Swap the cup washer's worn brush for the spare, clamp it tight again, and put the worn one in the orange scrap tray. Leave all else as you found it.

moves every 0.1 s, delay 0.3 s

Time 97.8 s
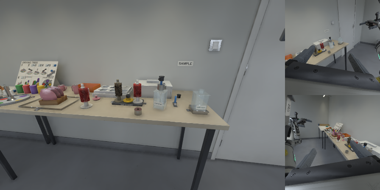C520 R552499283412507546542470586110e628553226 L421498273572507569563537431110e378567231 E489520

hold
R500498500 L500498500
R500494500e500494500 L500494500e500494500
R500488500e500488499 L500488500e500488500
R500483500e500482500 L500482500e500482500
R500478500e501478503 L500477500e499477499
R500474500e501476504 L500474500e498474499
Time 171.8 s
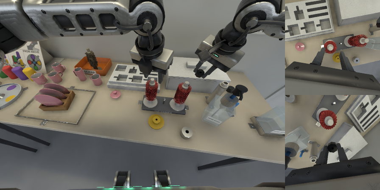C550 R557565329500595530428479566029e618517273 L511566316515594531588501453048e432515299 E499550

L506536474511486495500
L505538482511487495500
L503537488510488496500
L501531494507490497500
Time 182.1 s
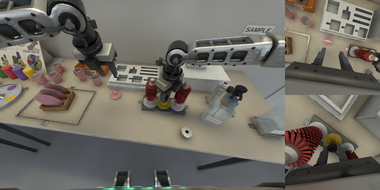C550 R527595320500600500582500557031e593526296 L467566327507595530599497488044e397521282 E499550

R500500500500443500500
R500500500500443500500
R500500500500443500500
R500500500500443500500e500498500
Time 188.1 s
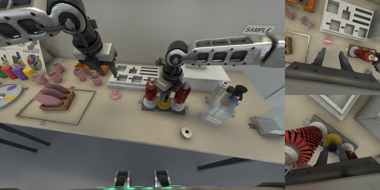C550 R526595320500600500581500558030e593526296 L467566327507595530599497488044e397520282 E499550

R500500500500443500500
R500500500500443500500
R500500500500443500500e499497500
R500500500500442500500
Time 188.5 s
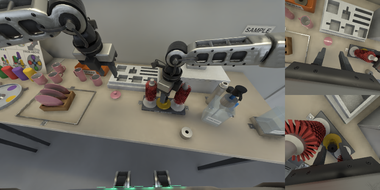C550 R527596320500600500540500592042e593526296 L467566327507595530599497488044e397520282 E499550

R500499500500444500500
R500500500500456500500
R500501500500471500500
R500500500500485500500
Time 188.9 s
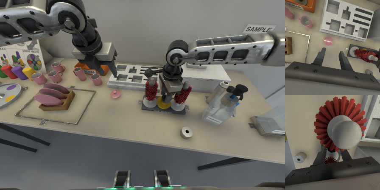C550 R526595320500600500458500591042e593524296 L467565327507595530599497488044e397520282 E499550

hold
hold
R500500500500523500481
R500500500500547500500
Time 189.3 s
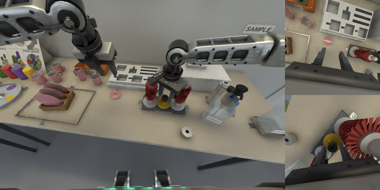C550 R526595320500600500428500569042e593525296 L467565327507595530599497488044e397520282 E499550

R500500500500557500500e500496500
R500500500500557500500
R500500500500557500500
R500500500500557500500
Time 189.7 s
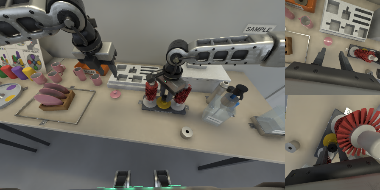C550 R526595320500600500463500593030e593525296 L467565327507595530599497488044e397520282 E499550

R500500500500558500490
R500500500500556500500
R500500500500544501500e499496500
R500500500500526501512
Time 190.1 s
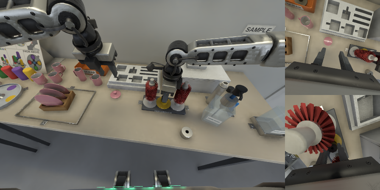C550 R526595320500600500544500590030e593525296 L467566327507595530599497488044e397520282 E499550

R500500500500492500500
R500500500500461500500
R500500500500446500500
R501500500500443500500
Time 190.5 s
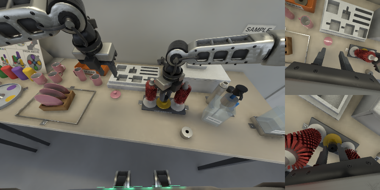C550 R526595320500600500582500557041e593524296 L467565327507595530599497488044e397520282 E499550

R500500500500443500500
R500500500500442500500
R500500500500442500500e500498500
R500500500500445500500
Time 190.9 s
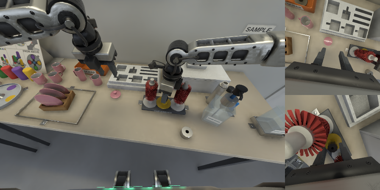C550 R527595320500600500520500598042e593525296 L467565327507595530599497488044e397520282 E499550

R500500500500457500500
R500500500500474500481
R500500501500507500500
R500500500500539500500
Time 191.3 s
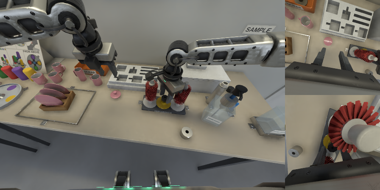C550 R527595320500600500443500582042e593525296 L467566327507595530599497488044e397520282 E499550

R500500500500555500500
R500500500500557500500e500498500
R500500500500557500500
R500500500500558500490
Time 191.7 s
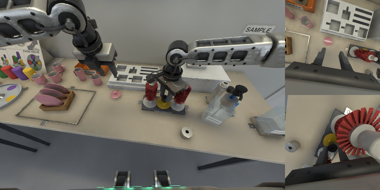C550 R526595320500600500463500593031e593526296 L467566327507595530599497488044e397520282 E499550

R500500500500558500500e500499500
R500500500500555500500
R500500500500544500500
R500500500500526500511
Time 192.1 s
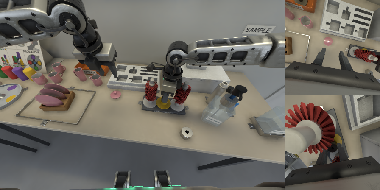C550 R526596320500600500553500585031e593526296 L467566327507595530599497488044e397520282 E499550

R500500500500492500500
R500500500500461500500e499496500
R500500500500446500500
R500499500500443500500
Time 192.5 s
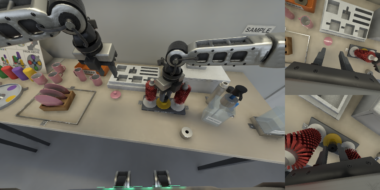C550 R526596320500600500582500557042e593526296 L467566327507595530599497488044e397520282 E499550

R500500500500443500500
R500501500500443500500
R500500500500442500500
R500500500500445500500e500498500
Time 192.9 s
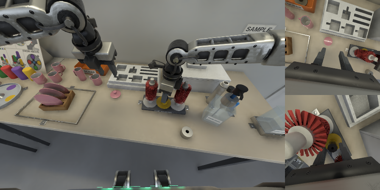C550 R526595320500600500519500598042e593525296 L467565327507595530599497488044e397520282 E499550

R500500500500456500500
R500500500500474500481
R500500500500508500500
R500500500500539500500
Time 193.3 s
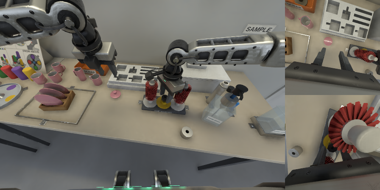C550 R526595320500600500443500582042e593525296 L467565327507595530599497488044e397520282 E499550

R500500500500554500500
R500500500500557500500
R500500500500558500500e500497500
R501500500500558500500
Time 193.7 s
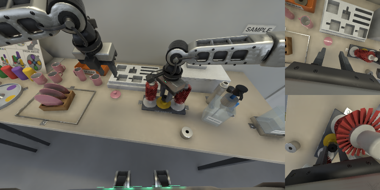C550 R526595320500600500463500593031e593525296 L467565327507595530599497488044e397520282 E499550

R501500500500557500500
R500500500500555500500
R500500500500544500500
R500500500500526500511
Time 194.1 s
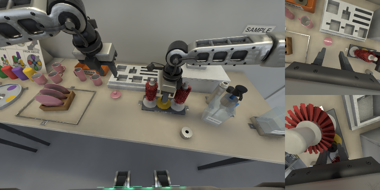C550 R526596320500600500544500590031e593525296 L467566327507595530599497488044e397520282 E499550

R500500500500492500500e499496500
R500500500500461500500
R500500500500446500500
R500500500500443500500
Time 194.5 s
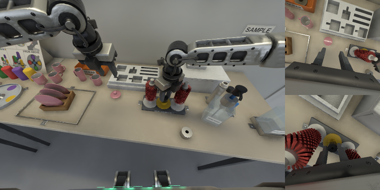C550 R526595320500600500582500557042e593525296 L467566327507595530599497488044e397520282 E499550

R500500500500443500500
R500500500500442500500
R500500500500442500500e500498500
R500500500500445500500
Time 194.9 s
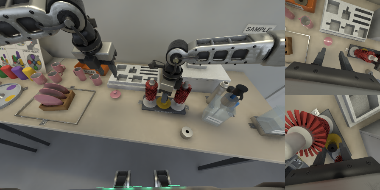C550 R526595320500600500509500600042e593525296 L467565327507595530599497488044e397520282 E499550

R500500500500457500500
R500500500500474500481
R500500500500508500500
R500500500500539500500
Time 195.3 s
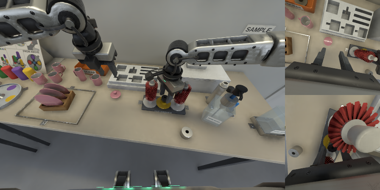C550 R526595320500600500443500582042e593525296 L467565327507595530599497488044e397520282 E499550

R500500500500554500500
R500500500500557500500e500498500
R500500500500558500490
R500500500500558500500
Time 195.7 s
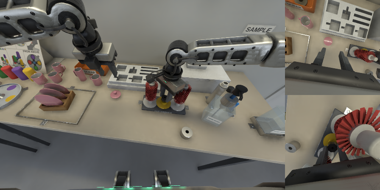C550 R526595320500600500463500593030e593526296 L467565327507595530599497488044e397520282 E499550

R500500500500557500500e500499500
R500500500500555500500
R500500500500544500500
R500500500500526500512
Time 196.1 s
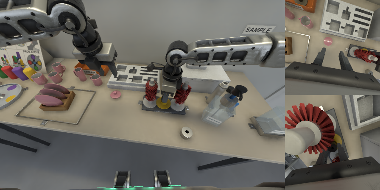C550 R526595320500600500544500590030e593525296 L467566327507595530599497488044e397520282 E499550

R500500500500492500500
R500500500500461500500e500499500
R500500500500446500500
R500500500500443500500
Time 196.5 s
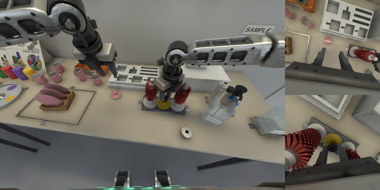C550 R526595320500600500582500557042e593526296 L467566327507595530599497488044e397520282 E499550

R500500500500443500500
R500500500500443500500e499498500
R500500500500442500500
R500499500500444500500
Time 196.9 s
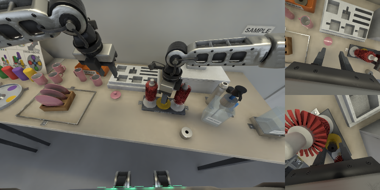C550 R526596320500600500519500598042e593526296 L467566327507595530599497488044e397520282 E499550

R500499500500456500500
R500501500500471500500
R500501500500485500500
R500500500
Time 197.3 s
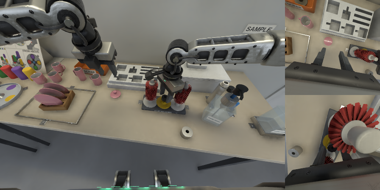C550 R526594320500600500442500582042e593525296 L467565327507595530599497488044e397520282 E499550

hold
hold
R500500500500523500481
R500500500500546500500e500497500
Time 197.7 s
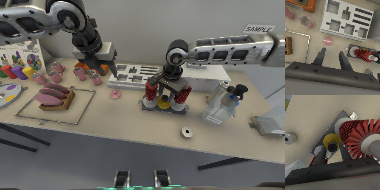C550 R526595320500600500428500569042e593525296 L467565327507595530599497488044e397520282 E499550

R500500500500557500500
R500500500500557500500
R500500500500557500500
R500500500500558500500
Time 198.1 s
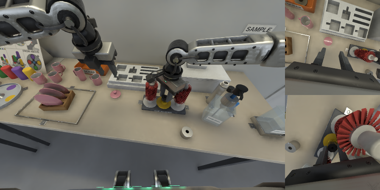C550 R526595320500600500463500593030e593525296 L467565327507595530599497488044e397520282 E499550

R500500500500558500490e500497500
R500500500500555501500
R500500500500544501500
R500500500500526500512
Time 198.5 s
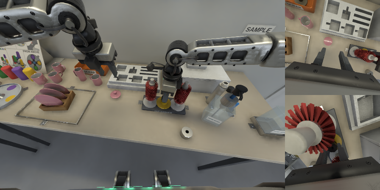C550 R526595320500600500553500584030e593525296 L467566327507595530599497488044e397520282 E499550

R500500500500492500500
R500500500500463500500
R500499500500447500500
R500499500500443500500e499497500
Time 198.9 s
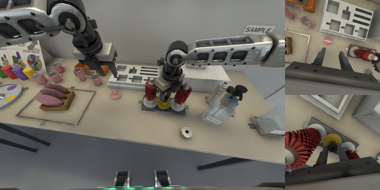C550 R526595320500600500581500558042e593525296 L467566327507595530599497488044e397520282 E499550

R500500500500443500500
R500500500500443500500
R500500500500443500500
R500500500500445500500
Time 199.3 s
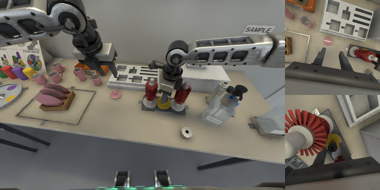C550 R526595320500600500519500598042e593524296 L467565327507595530599497488044e397520282 E499550

R500500500500456500500
R500500500500474500481
R500500500500508500500e500497500
R500500500500539500500
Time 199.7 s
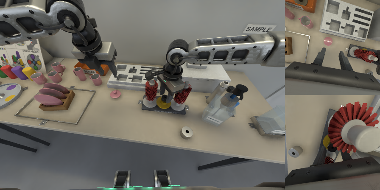C550 R526595320500600500443500582042e593525296 L467565327507595530599497488044e397520282 E499550

R500500500500554500500
R500500500500557500500
R500500500500558500500e500499500
R500500500500558500490
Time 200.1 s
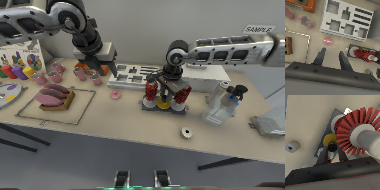C550 R526595320500600500463500593029e593525296 L467565327507595530599497488044e397520282 E499550

R500500500500557500500
R500500500499555500500e500497500
R500500500499544500500
R500500500500526500513
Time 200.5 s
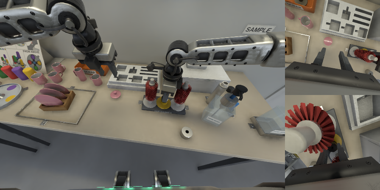C550 R526595320500600500544500590029e593525296 L467565327507595530599497488044e397520282 E499550

R500500500500492500500
R500500500500461500500
R500500500500446500500
R500500500500443500500
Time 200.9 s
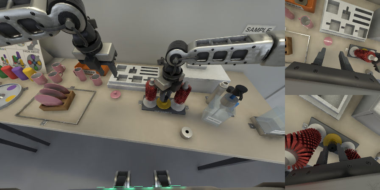C550 R526595320500600500582500557042e593525296 L467566327507595530599497488044e397520282 E499550

R500500500500443500500
R500500500500443500500e500499500
R500500500500443500500
R500500500500445500500
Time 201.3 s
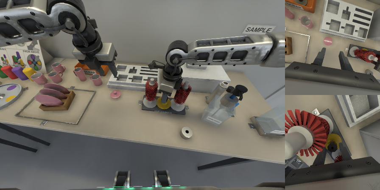C550 R526595320500600500519500598042e593526296 L467566327507595530599497488044e397520282 E499550

R500500500500456500500
R500500500500474500481
R500500500500508500500
R500500500500539500500e499496500
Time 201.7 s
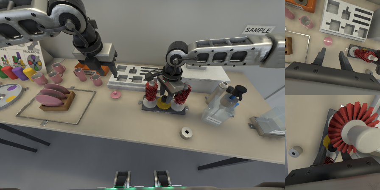C550 R526596320500600500443500582042e593526296 L467566327507595530599497488044e397520282 E499550

R500500500500554500500
R500500500500557500500
R500500500500557500490
R500500500500557500500
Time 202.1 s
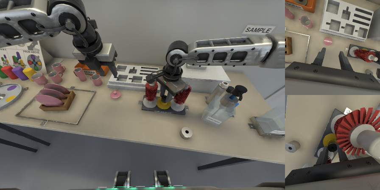C550 R526595320500600500463500593029e593524296 L467565327507595530599497488044e397520282 E499550

R500500500500558500500e500497500
R500500500500556501500
R500500500500544501500
R500500500500526500513
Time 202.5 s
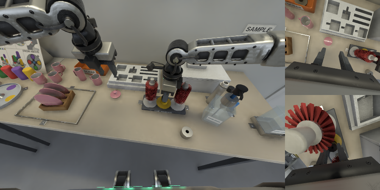C550 R526595320500600500544500590029e593524296 L467565327507595530599497488044e397520282 E499550

R500500500500492500500
R500500500500461500500
R500500500500446500500
R500500500500443500500e500499500
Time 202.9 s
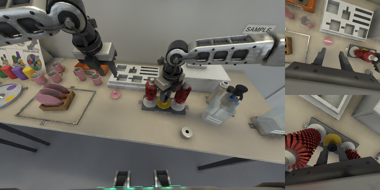C550 R526595320500600500582499557041e593525296 L467565327507595530599497488044e397520282 E499550

R500500500500442500500
R500500500500442500500
R500500500500443500500
R500500500500445500500
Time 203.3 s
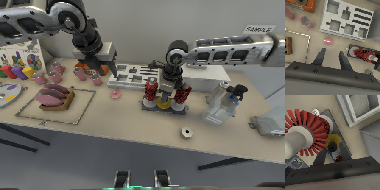C550 R526595320500600500520500598042e593525296 L467566327507595530599497488044e397520282 E499550

R500500500500456500500
R500500500500474500481e500498500
R500500500500508500500
R501500501500539500500
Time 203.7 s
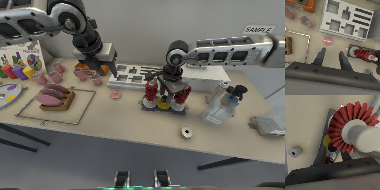C550 R526595320500600500442500582042e593526296 L467566327507595530599497488044e397520282 E499550

R501500501499555500500
R501500500499557500500e500499500
R501500500500558500500
R501500500500558500490
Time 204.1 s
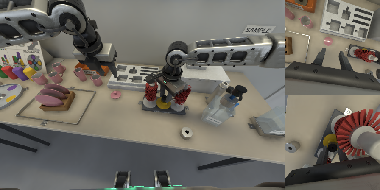C550 R526596320500600500463500593029e593526296 L467566327507595530599497488044e397520282 E499550

R501500500500558500500e499497500
R501500500500555500500
R501500500500544500500
R501500500500526500513
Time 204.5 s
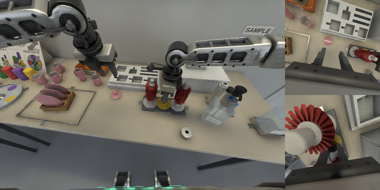C550 R526596320500600500544500590029e593526296 L467566327507595530599497488044e397520282 E499550

R501500499500492500500
R500500499500461500500
R500500500500446500500
R500500501500443500500e500498500
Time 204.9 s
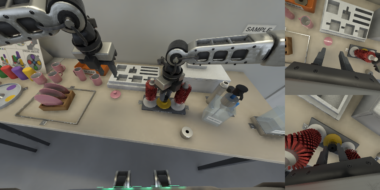C550 R527595321500600500582500557042e593525296 L467565327507595530599497488044e397520282 E499550

R500500500500443500500
R499500500500442500500
R500500500500442500500
R500500500500445500500
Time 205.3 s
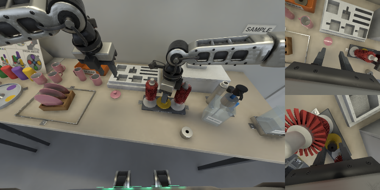C550 R527595320500600500520500598042e593525296 L467565327507595530599497488044e397520282 E499550

R500500500500457500500
R500500500500470500500
R500500500500484500500
hold
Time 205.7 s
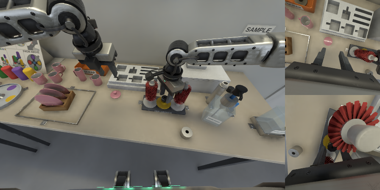C550 R527595320500600500443500582042e593526296 L467566327507595530599497488044e397520282 E499550

hold
hold
R502500504499522501481e499496500
R502500504499545501500
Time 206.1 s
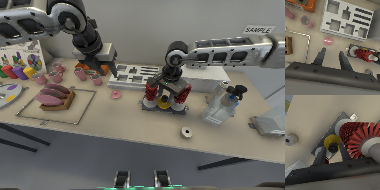C550 R526595320500600500429500570042e593526296 L467566327507595530599497488044e397520282 E499550

R500500501499555501500
R500500500500557500500
R500500500500557501500
R500500500500557501500
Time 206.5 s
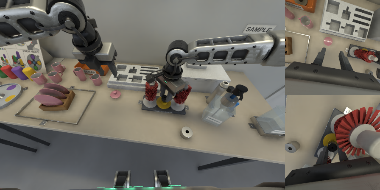C550 R526595320500600500463500593029e593525296 L467565327507595530599497488044e397520282 E499550

R500500500500557500490e500497500
R500500500500555500500
R500500500500544500500
R500500500500526500513
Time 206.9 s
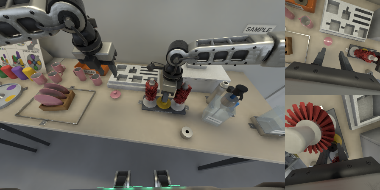C550 R527595320500600500544500590029e593525296 L467565327507595530599497488044e397520282 E499550

R500500500500493501500
R500500500500461500500
R500500500500446500500
R500500500500443500500e500499500
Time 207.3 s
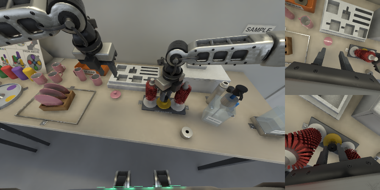C550 R527595320500600500582499557042e593525296 L467565327507595530599497488044e397520282 E499550

R500500500500443500500
R500500500500445500500
R500500500500456500500
R500500500500469500500
